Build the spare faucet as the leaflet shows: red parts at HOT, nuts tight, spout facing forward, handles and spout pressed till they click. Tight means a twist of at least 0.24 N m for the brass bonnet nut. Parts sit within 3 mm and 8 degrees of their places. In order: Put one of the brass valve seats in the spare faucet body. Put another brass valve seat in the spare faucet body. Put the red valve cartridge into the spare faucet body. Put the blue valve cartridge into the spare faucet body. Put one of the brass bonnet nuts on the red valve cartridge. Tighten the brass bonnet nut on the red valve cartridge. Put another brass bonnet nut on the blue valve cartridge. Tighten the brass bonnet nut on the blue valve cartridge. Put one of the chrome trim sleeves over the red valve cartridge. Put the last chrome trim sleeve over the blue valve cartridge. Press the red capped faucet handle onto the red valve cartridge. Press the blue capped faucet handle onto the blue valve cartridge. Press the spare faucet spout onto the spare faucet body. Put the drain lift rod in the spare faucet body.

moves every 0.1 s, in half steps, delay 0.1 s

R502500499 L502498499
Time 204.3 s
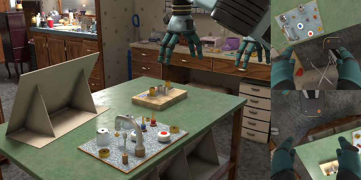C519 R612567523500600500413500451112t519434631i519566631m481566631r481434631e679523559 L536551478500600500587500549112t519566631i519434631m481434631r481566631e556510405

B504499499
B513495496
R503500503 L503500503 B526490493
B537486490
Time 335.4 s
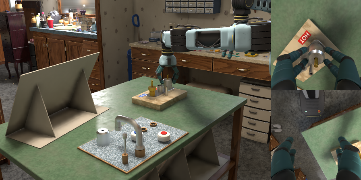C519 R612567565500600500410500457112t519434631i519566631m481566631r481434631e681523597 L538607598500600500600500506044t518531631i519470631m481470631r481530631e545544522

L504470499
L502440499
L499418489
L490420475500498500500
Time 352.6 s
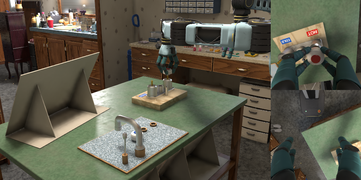C519 R612567565500600500410500457112t519434631i519566631m481566631r481434631e681523597 L538595599500600500584500555022t519518630i519480631m481480631r481520631e545538522

L502512499i501530486m501529486r501471486
L502512499
L502512499i501530486m501529486r501471486
L502512499i501530486m501529486r501471486
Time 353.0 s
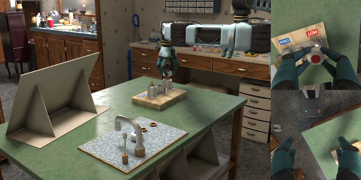C519 R612567565500600500410500457112t519434631i519566631m481566631r481434631e681523597 L538597599500600500584500555022t519518630i519480631m481480631r481520631e545539522

L502512499i501530486m501529486r501471486
L502512499i501530486m501529486r501471486
L502514499t499480492i501531484m501531484r501469484
L502518499t499478490i501535481m501534481r501466481
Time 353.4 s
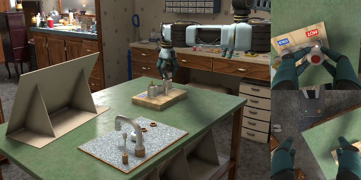C519 R612567565500600500410500457112t519434631i519566631m481566631r481434631e681523597 L538599599500600500584500555022t519518630i519481631m481480631r481520631e545539522

L502522499t499475488i501538477m501538478r501463478
L502526499i501539476m501539477r501461477
L502528500t499474487
L502534500
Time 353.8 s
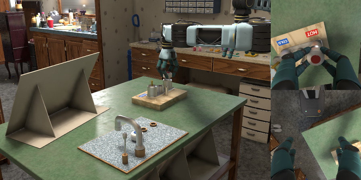C519 R613567565500600500410500457112t519434631i519566631m481566631r481434631e681523597 L538599599500600501584500555021t520518630i519481631m481480630r481519630e545540523

L500500500
L500500500
hold
hold
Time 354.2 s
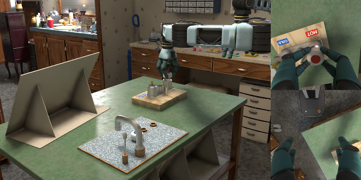C519 R612568565500600500410500457112t519434631i519566631m481566631r481434631e681523597 L538599599500600500584500555020t520517630i519481630m481480630r481519630e545540523

hold
hold
L502496499
L502492499
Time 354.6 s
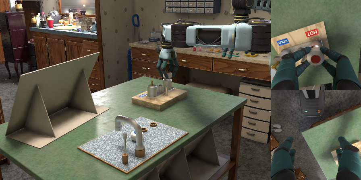C519 R612567565500600500410500457112t519434631i519566631m481566631r481434631e681523597 L538599599500600500584500555020t520517630i519481630m481480630r481519630e545540523

L502490500
hold
hold
hold
hold
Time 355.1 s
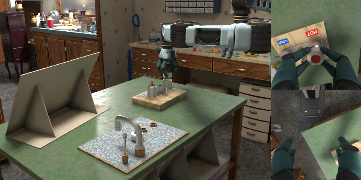C519 R612567565500600500410500457112t519434631i519566631m481566631r481434631e681523597 L538599599500600500584500555022t520518630i519480631m481480631r481520631e545539522

L502494499t499487495i500522491m500522491r500478491
L502496499t500501500i500501500m500501500r500501500
Lt500502500i500498500m500498500r500502500
L502496500t500503500i500496500m500496500r500503500
Lt499508500i500492500m500492500r500508500
Lt499510501i500491500m500491500r500509500
Lm500492500r500508500
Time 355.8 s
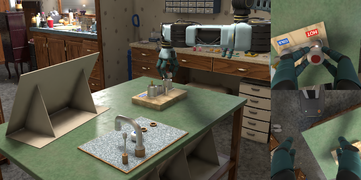C519 R612567565500600500410500457112t519434631i519566631m481566631r481434631e681523597 L538599599500600500584500555031t520523630i519476631m481475631r481524631e545539522

Lt499503501i500497500m500497500r500503500
hold
L503494497m500501500r500499500
L503470497
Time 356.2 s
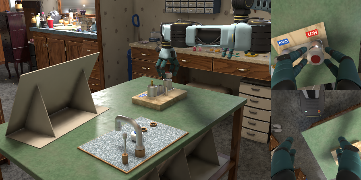C519 R612567565500600500410500457112t519434631i519566631m481566631r481434631e681523597 L538599599500600500584500555044t519530631i519470631m481469631r481531631e545539522

L502446492
L494438468500504500500
L484448438500510500500t500502500i500499500m500499500r500501500
L471474402498516500500
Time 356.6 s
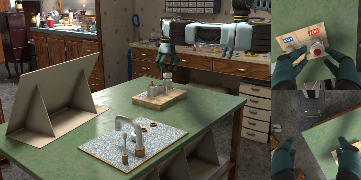C519 R612568565500600500410500457112t519434631i519566631m481566631r481434631e681523597 L537590596500600500584500554044t518530631i519470631m481469631r481530631e543537520

L461498375498520500500
L455516359498522500500i500499500r500501500
L454524353498524500500
L455524351498524500500
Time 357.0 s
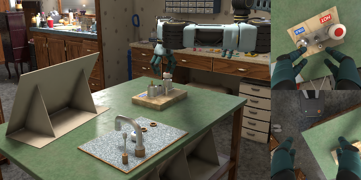C519 R612567565500600500410500457112t519434631i519566631m481566631r481434631e681523597 L530590575499600501590500543047t518532631i519469631m481469631r481531631e535536501

L455524351498524500500
L455524351496524499500
L454524353496524499500
L454524353499524498500
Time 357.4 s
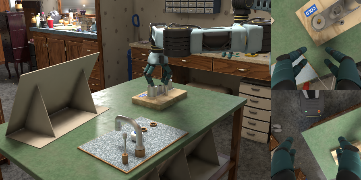C519 R612567565500600500410500457112t519434631i519566631m481566631r481434631e681523597 L521594549499600501596501530047t518532631i519469631m481469631r481531631e534538476

L454524353499524498500
L455522351498524500500
L455522351498524500500e549498401
L454522353498522500500e553498412
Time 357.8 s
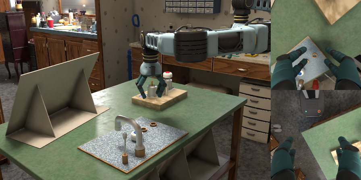C519 R612567565500600500410500457112t519434631i519566631m481566631r481434631e681523597 L512599520500600501599500513047t518532631i519469631m481469631r481531631e543537450

L456524353498522500500e552500422
L456524355498522501500e554498433
L456526359498522501500e549498444
L464534380498520500500e536500462
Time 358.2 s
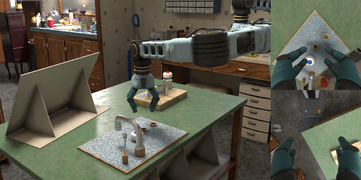C519 R612567565500600500410500457112t519434631i519566631m481566631r481434631e681523597 L504603497500600501600500501047t518532631i519469631m481469631r481531631e551537439

L472544406498516500500
L483544442
L493536471500504502500
L499522489
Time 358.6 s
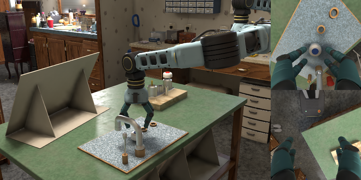C519 R612567565500600500410500457112t519434631i519566631m481566631r481434631e681523597 L499611482501600500600499493047t518532631i519469631m481469631r481531631e556537434

hold
L502502499
hold
hold
hold
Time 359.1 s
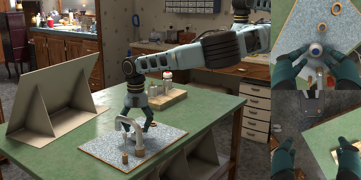C519 R612567565500600500410500457112t519434631i519566631m481566631r481434631e681523597 L499613481500600500600500492047t518532631i519469631m481469631r481531631e556537434

L502516500
L502534500
L502542500
L502536500t500494500i500506500m500506500r500494500
L502524499t500488500i500512500m500512500r500488500
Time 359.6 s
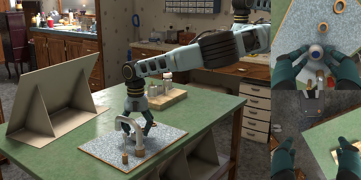C519 R612567565500600500410500457112t519434631i519566631m481566631r481434631e681523597 L499618482500600500600500492047t518532631i519469631m481469631r481531631e554537435

Lt500487500i500512500m500512500r500488500
L504502499t500497499i500503499m500503499r500497499
Lt500492497i500512496m500513496r500488496
Lt500484493i500524490m500525490r500477490
